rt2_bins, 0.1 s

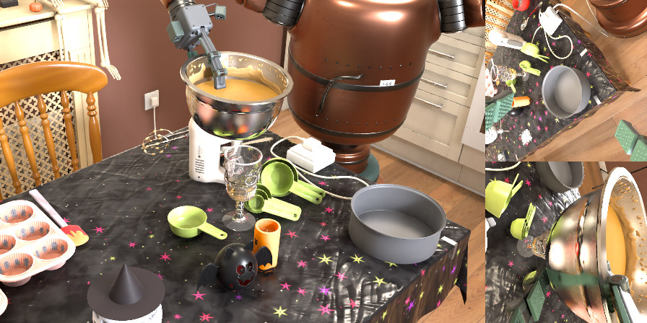R 567 -417 295, 59 40 -70, 56 41 72, 54. L 658 237 328, -11 -63 -77, 15 75 -64, 138. Camera 1807 -399 857, -86 4 -51, 1 100 6

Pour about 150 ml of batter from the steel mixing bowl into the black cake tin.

0 130 146 129 127 131 136 174 128 128 128 128 128 128 0
